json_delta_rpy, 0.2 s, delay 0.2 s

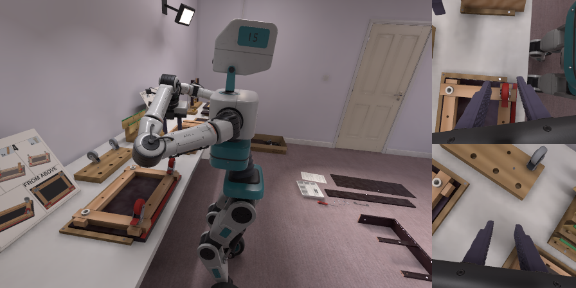R 485 -56 169, 31 15 -94, 43 -90 0, 40. L 301 135 219, 7 -32 -95, -98 -21 0, 49. Base. Camera -1 999 569, 11 -92 -39, -99 -14 6

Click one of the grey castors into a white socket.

{"right": {"position": {"x": -0.3, "y": -1.5, "z": 0.0}}, "left": {"position": {"x": 0.2, "y": -0.3, "z": -0.1}}, "base": {"forward": 0.0, "left": -0.1, "turn_left": -4.5}}
